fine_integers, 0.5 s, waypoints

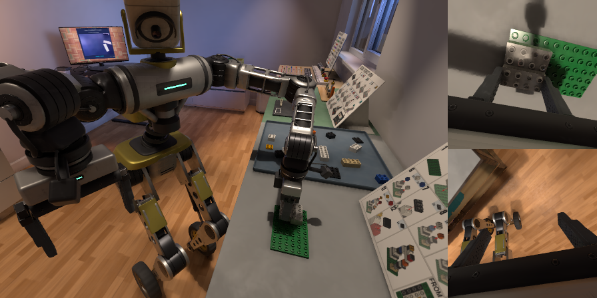R 331 -327 225, 0 0 -100, 0 -100 0, 110. L 453 114 34, 0 0 -100, 49 -87 0, 63. Base. Camera 658 -357 520, -60 61 -51, 71 70 1
33131,-32696,22513,-31411,-8,-4,11000,45270,11398,3437,30411,7873,-3,6253,0,0,0

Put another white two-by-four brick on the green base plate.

33133,-32699,22508,-31413,-8,-2,11000,45341,11433,1941,30414,7871,-4,5153,-15,-2,1
